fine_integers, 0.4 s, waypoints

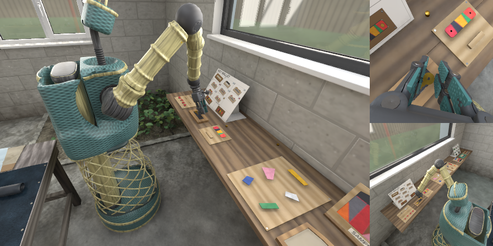R 631 -152 85, 18 -38 -91, -91 -42 0, 24. Base. Camera 32 -1070 733, 36 74 -57, 90 -44 1
63092,-15155,8536,24134,-15338,5346,2360,0,0,0

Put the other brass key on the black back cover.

63048,-14986,7344,24163,-15314,5350,1783,28,0,4
